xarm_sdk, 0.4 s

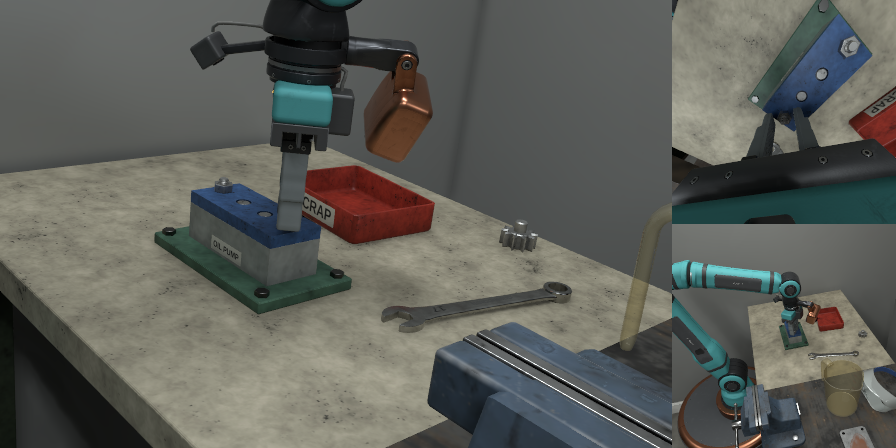R 385 -34 77, 0 0 -100, 62 79 0, 27. Camera -76 -586 339, 64 68 -35, 75 -65 11
arm.set_servo_cartesian([385.3, -33.6, 77.4, 179.9, -0.3, 142.0])
arm.set_gripper_position(210)

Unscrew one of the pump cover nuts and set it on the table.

arm.set_servo_cartesian([385.1, -33.1, 77.6, 180.1, 0.0, 82.7])
